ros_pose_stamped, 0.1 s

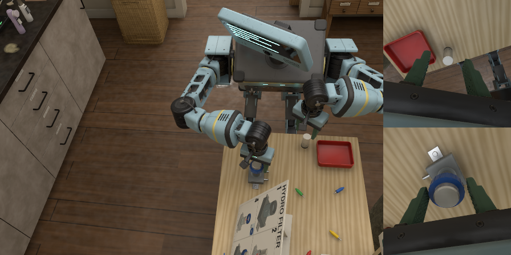R 540 -60 80, 1 0 -100, -27 -96 0, 61. L 435 110 177, 0 1 -100, -57 -82 -1, 52. Base. Camera 1195 -64 1235, -57 -19 -80, -16 98 -12
right_pose: {position: {x: 0.5405, y: -0.0600, z: 0.0796}, orientation: {x: -0.991, y: 0.136, z: -0.004, w: 0.001}}
right_gripper: {position: 0.0607}
left_pose: {position: {x: 0.4354, y: 0.1096, z: 0.1771}, orientation: {x: -0.955, y: 0.297, z: 0.004, w: 0.005}}
left_gripper: {position: 0.0521}
base: {forward: 0.0000, left: 0.0000, turn_left: 0.000}

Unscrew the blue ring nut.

right_pose: {position: {x: 0.5405, y: -0.0599, z: 0.0788}, orientation: {x: -0.925, y: 0.380, z: -0.004, w: 0.000}}
left_pose: {position: {x: 0.4353, y: 0.1099, z: 0.1763}, orientation: {x: -0.955, y: 0.297, z: 0.005, w: 0.005}}
